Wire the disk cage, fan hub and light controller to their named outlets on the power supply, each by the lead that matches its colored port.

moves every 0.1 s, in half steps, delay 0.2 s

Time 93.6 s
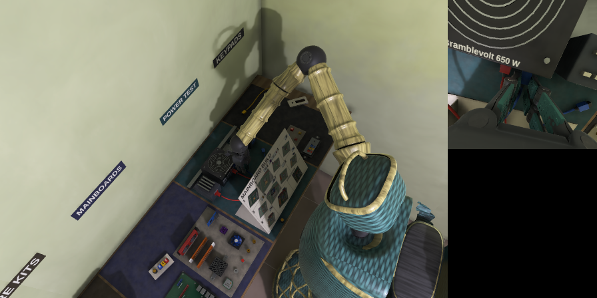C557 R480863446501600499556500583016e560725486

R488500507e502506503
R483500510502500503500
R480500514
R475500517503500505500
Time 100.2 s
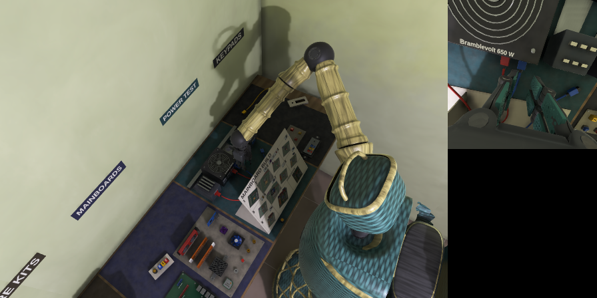C557 R484852447502600498562500578030e567721487

R538504540502534499500e553508510
R538504540502536499503
R540502539502534499500
R540502539503534501504
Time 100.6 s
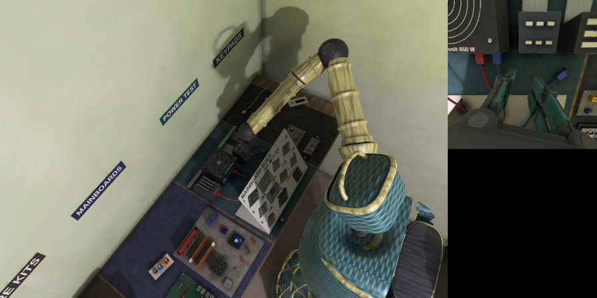C557 R494852457501600498582500557038e584721490

R538504540503534501500e558514507
R537508539503530501500
R538512536502526499500
R533512527502522499500
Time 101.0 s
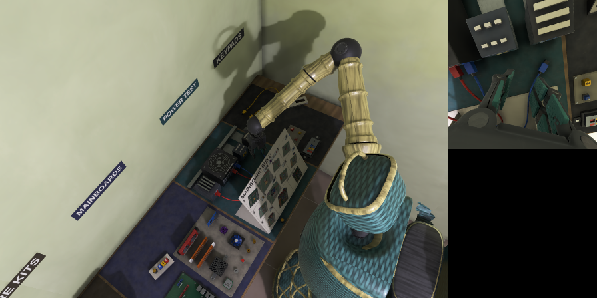C557 R503853466500600499594500535042e596724491

R523512519502516499500
R513508511502508499500
R507502503
hold
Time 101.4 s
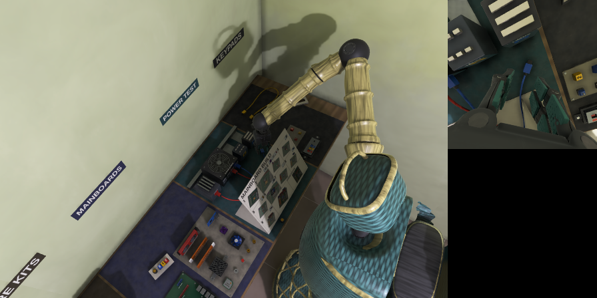C557 R509856471500600500597500523042e602726491

hold
hold
R501514502500500500493e500512504
R502530503500500500488e492520507
R502540503
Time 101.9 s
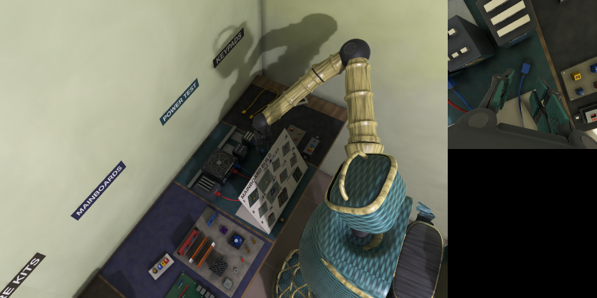C557 R509856471500600500597500523042e602727492

R503542501
R502536499
R501530497501502502500
R500524500
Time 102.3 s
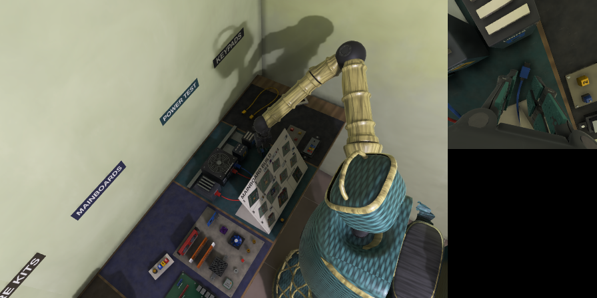C557 R510864472501600500597499523030e599729493

R500518500
R499510498
hold
hold
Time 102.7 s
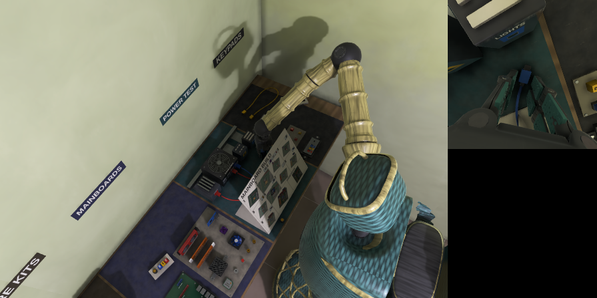C557 R510870472500600501598500522030e596731493

hold
R502500499500500500470
hold
hold
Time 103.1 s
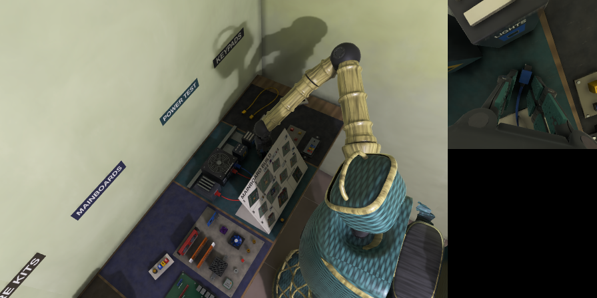C557 R510870472500600501598500522030e595731493

R499498498
R499496498500498500500e505504501
R500484500500492500500e516500500
R502474503500486500500
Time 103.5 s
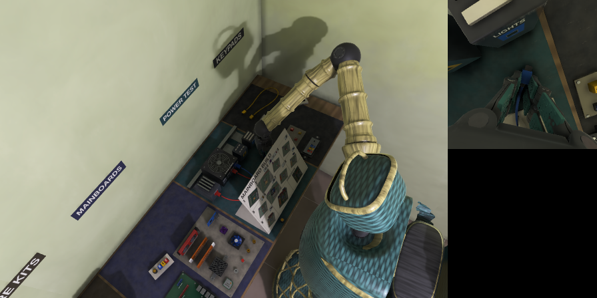C557 R510870472500600501597500522016e596731493

R502468508500478500500
R502468511500470500500
R503478512500466500500e520496498
R502488515502464499500e516500500
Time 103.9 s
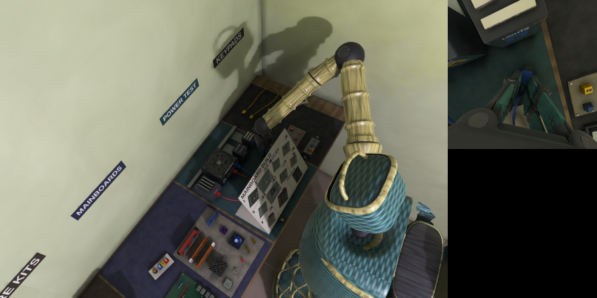C557 R510865473499600500594501535016e601729493

R501494518502464499500e512502500
R500496519500464500500e507506500
R500496516500464500500e510504501
R502496515500466500500e507504500
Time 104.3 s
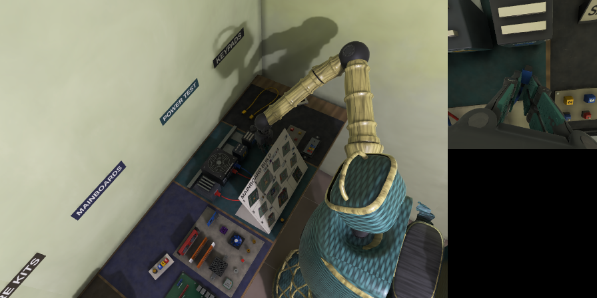C557 R511862477500600500581500559016e604730493

R502496515500470500500e509502499
R501498513500474500500e507502500
R501498509502480499500e503502501
R500498504502486499500
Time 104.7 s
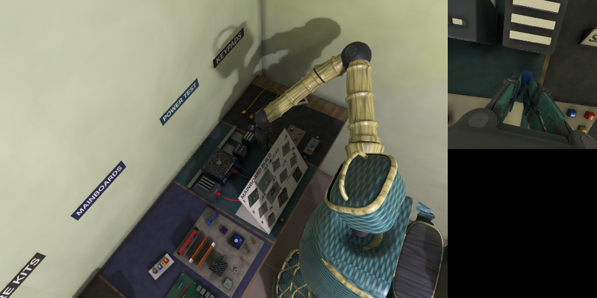C557 R511862480500600500564500577016e606731493

hold
hold
hold
hold
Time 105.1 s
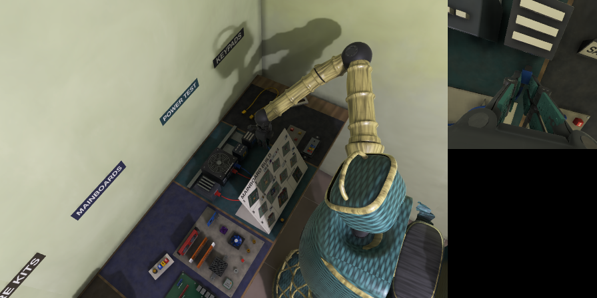C557 R511861481500600501557500582016e606731493

hold
R493500497
R485500495
R484500496
R486500497
R490500499498500501500
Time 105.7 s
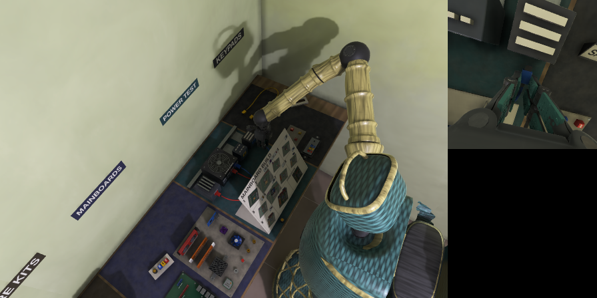C557 R509862481500600501557499582016e604730493

R492498502
R493498504
R493498504
R493500504
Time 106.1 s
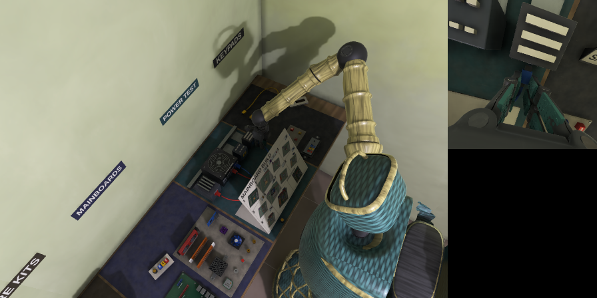C557 R507862481500600500557500582016e601730493

R493500504
R493498504
R491498505
R488500507503500501500
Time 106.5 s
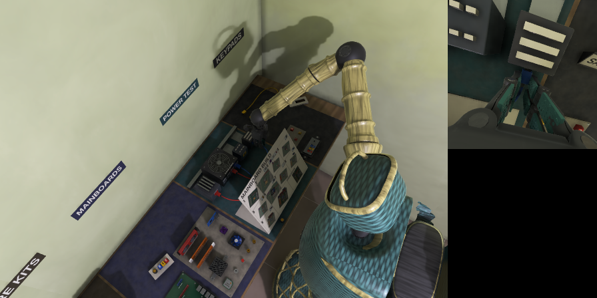C557 R506862482500600500557500582016e599730493

R486500508504500502500
R485500509502500503500
R484500512e498506501
R484500512e498506501
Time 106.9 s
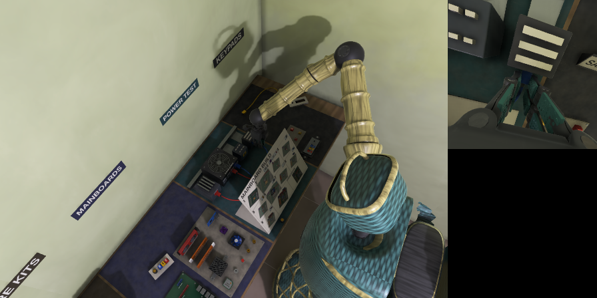C557 R505862483500600500557500582016e598729493

hold
hold
R493500504
R495500503
R499498498
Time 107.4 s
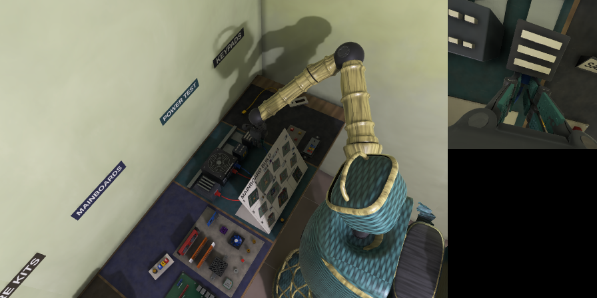C557 R504862483500600500557500582016e598730493

R501498497
R502498496500500500500
hold
hold
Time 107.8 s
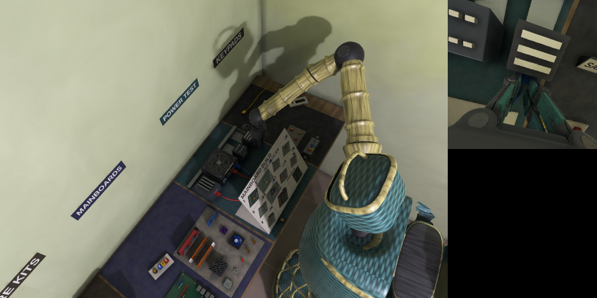C557 R504862483499600500557500582016e598730493

R501498497500500500510
R501498497500500500509
hold
R501500497
R502490496
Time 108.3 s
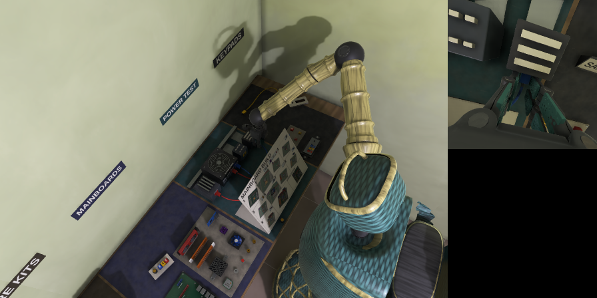C557 R504862483499600500557500582025e599730493

R506474494
R509450492e536488495
R513426490e550486491
R513410490e557480487
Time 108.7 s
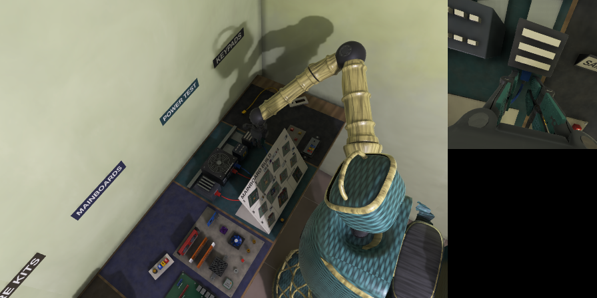C557 R505859483499600500557500582025e601729492

R511404491e556478485
R509402492e549478485
R505400497e544476483
R502400496e536476483
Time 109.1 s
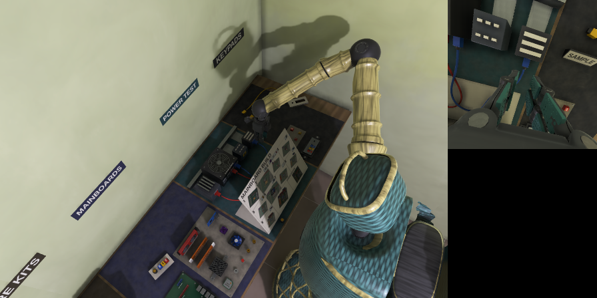C557 R508841481499600500557501582025e613725490

R501400497e527476484
R499400498e523474484
R497400499e520472483
R498406501e514474485
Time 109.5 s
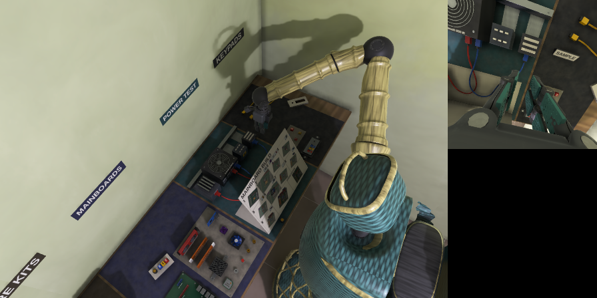C557 R509816480499600500557501582025e624719485

R500418500e512484488
R499438498e512508500
R497458499e508528509
R498476501e503526510
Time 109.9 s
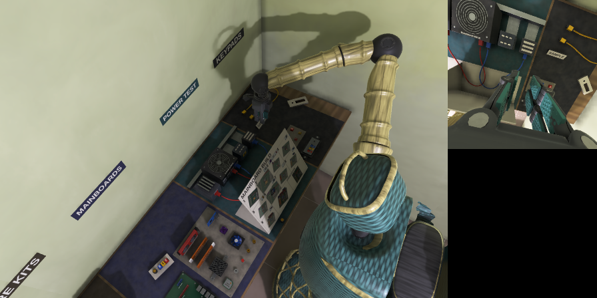C557 R509797480499600500557500582025e628717483

R500492500e501514506
hold
hold
hold
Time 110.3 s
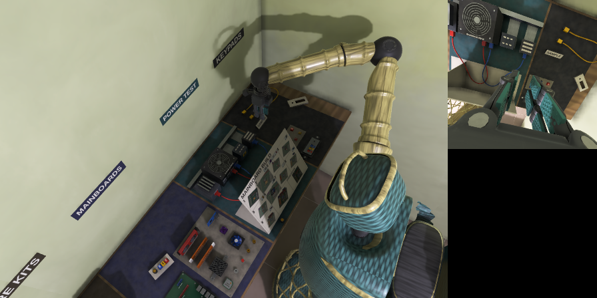C557 R509793480499600500557500582025e628721485

hold
B500500499
R499498498 B500500489
B500500472
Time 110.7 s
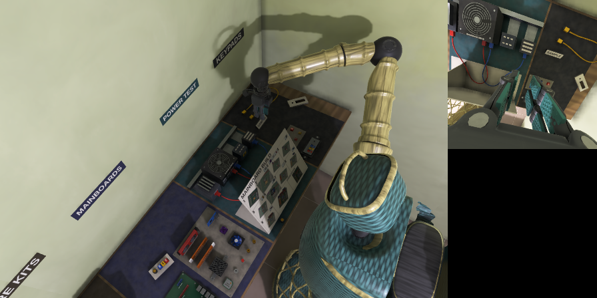C557 R509793480499600500557500582025e629721485

R504498500 B500500456
R507498500 B500500447
B500500447
B500500457
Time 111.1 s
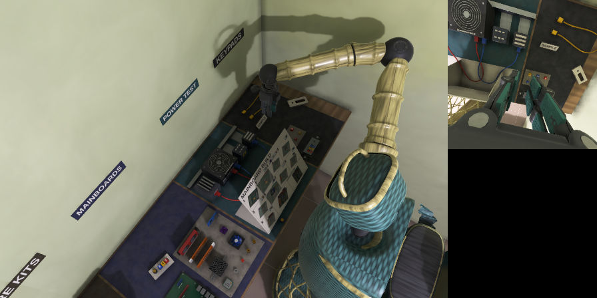C557 R522792485499600500563500577025e642721481

B500500473
hold
R491500496
hold
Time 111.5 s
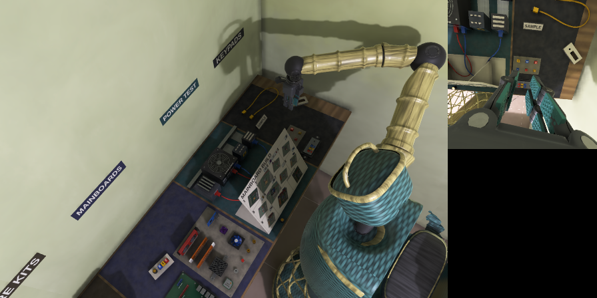C557 R546792492499600500573501569025e663721472

hold
hold
hold
R500500500
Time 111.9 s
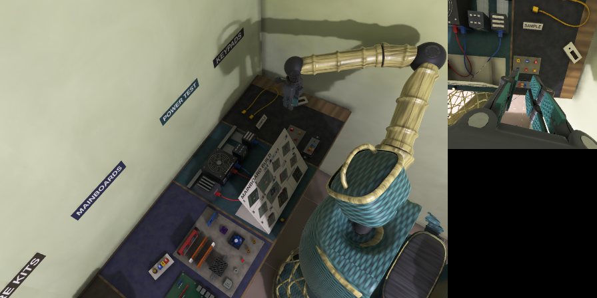C557 R545792491499600500573500569025e663720471

hold
hold
hold
R488510512500488500500
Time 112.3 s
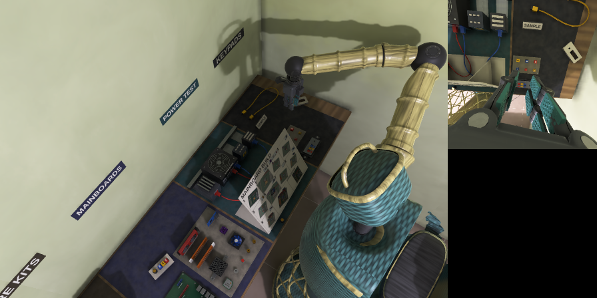C557 R545793492499600500573501569025e663721471

R474522527500474500505
R459536541500458500500
R447546552500444500500e435494527
R443552560500438500503e425500531
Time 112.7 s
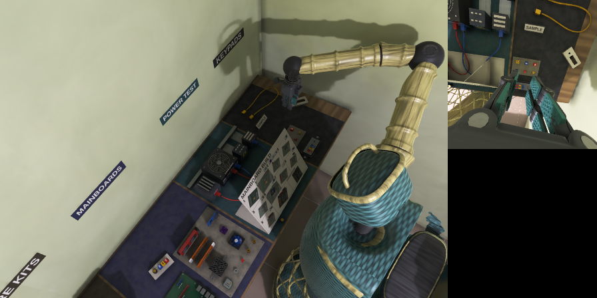C557 R542795495499600500566500575030e659719473

R440556564500436500506e421504531
R438556565501434502500e421510531
R438554565501434502503e422518530
R440554564501434502500
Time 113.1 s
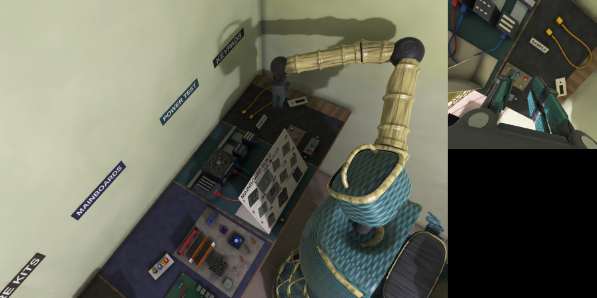C557 R529807509500600499520501598036e638719481

R439556566502434503503
R439556566504434502500
R440556564503434501500e420536522
R444562559501440502503e426546521
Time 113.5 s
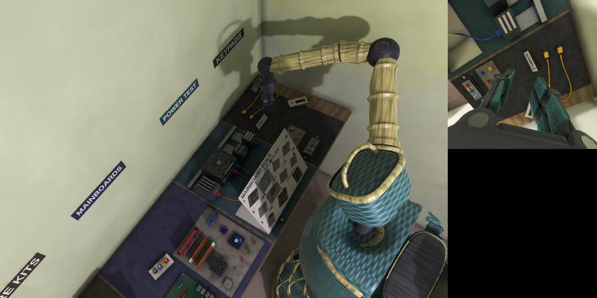C557 R517818522500600499476501597042e624723485

R450572553501450502500e431548518
R460584542504462502500e438550516
R470590532504476502500e452550513
R482586520501488502500e464548510
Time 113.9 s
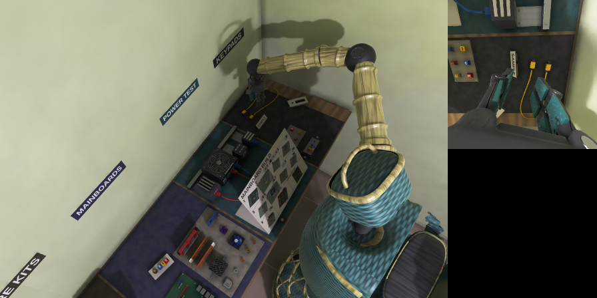C557 R504835537501600499433501575045e603735491

R490574511
R494554506
R497534502
R498514501
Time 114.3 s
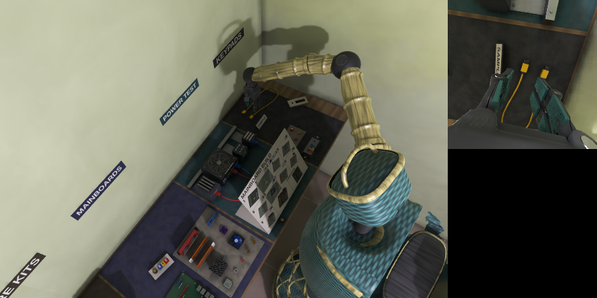C557 R500851541501600499427501569045e597742492

R500502500
hold
hold
hold
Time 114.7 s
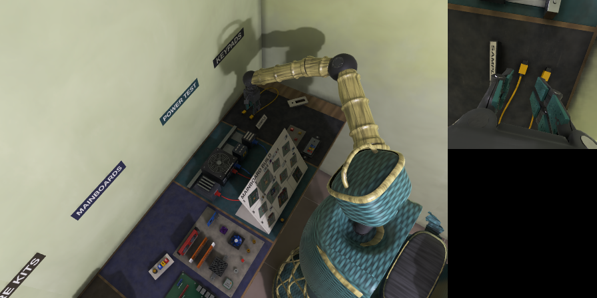C557 R500856541500600500428500569045e595744493

R501512497500500500491
R502528496500500500485
R502538496
R502540496e495522503
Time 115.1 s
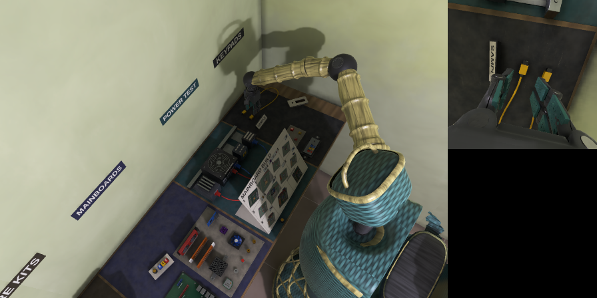C557 R500858541500600500428500569040e595745493

R502536496e499522503
R502530499
R500522500
R499518498
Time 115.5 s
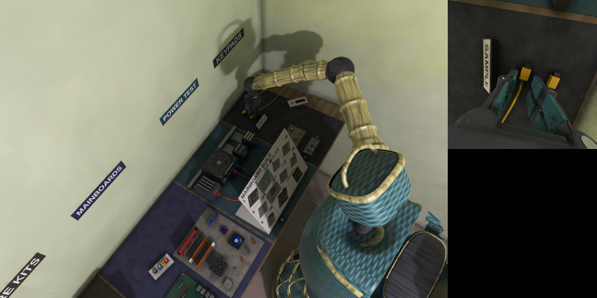C557 R500867541500600500428500569030e593750493

hold
R501502497
hold
hold
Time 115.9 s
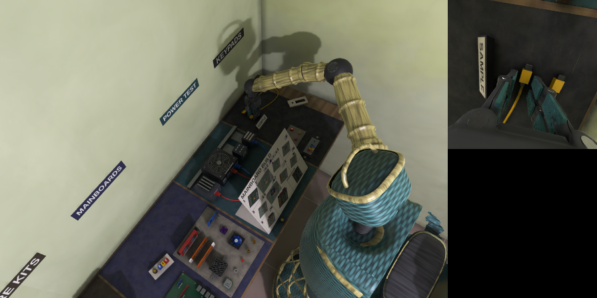C557 R500870541500600500428500569030e592751493

R499498498500500500470
hold
hold
hold
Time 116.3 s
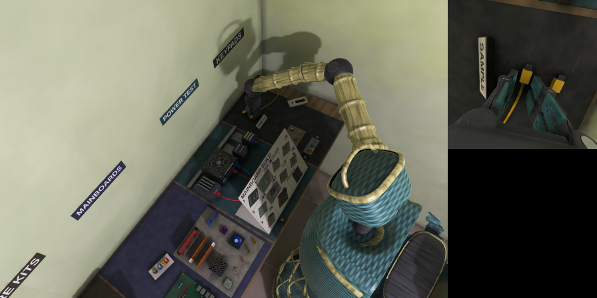C557 R500870541500600500428500569016e592751493

R499496498
R500478500
R501458502
R509436507
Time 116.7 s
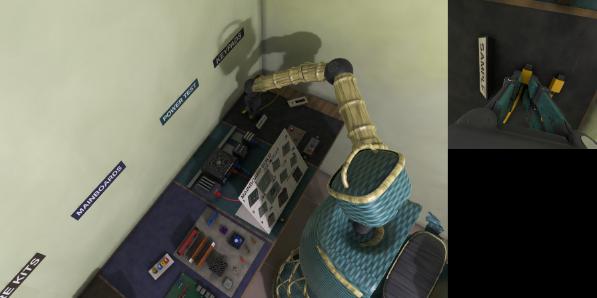C557 R500869541500600500428500569016e592751493

R519420512e537466496
R530412524e549470496
R540410532500500500500
R544408534
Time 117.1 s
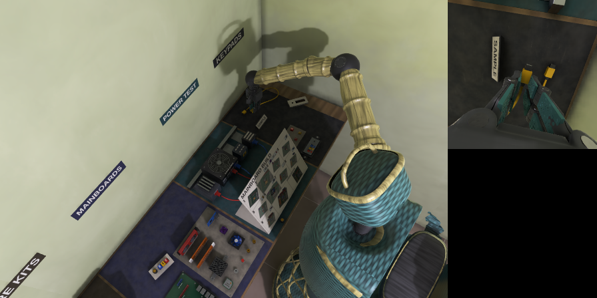C557 R504852544500600500428500569016e601743493

R543408533
R535404528e537470492
R528400523e533474492
R512398512
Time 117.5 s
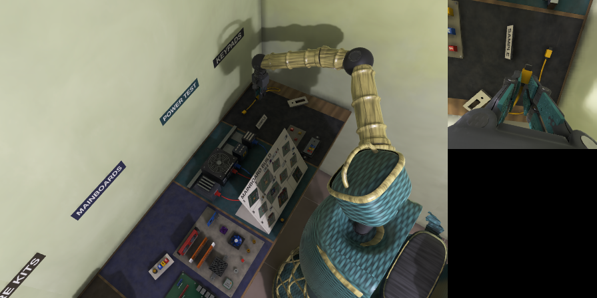C557 R513834551499600500428499569016e609737491

R493396500
R475398485
R459404473e477460488
R448412464e471464490
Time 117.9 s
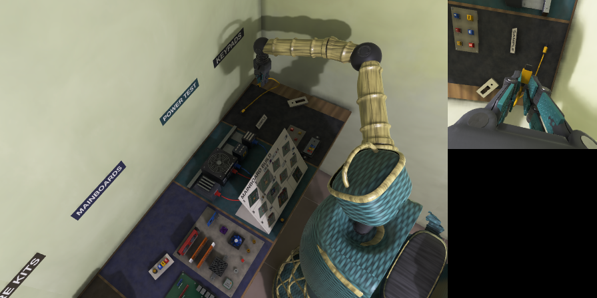C557 R514812553499600500428500569016e614730489

R443418459e465464488
R439422457e460462487
R437422456e458462483
R438422455e455462483
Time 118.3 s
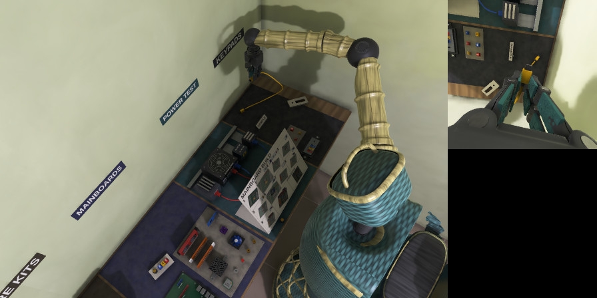C557 R503792545500600500428500569016e608721486

R439422457e454464481
R439420457e454466481
R439422457e451466480
R441422460e450466479
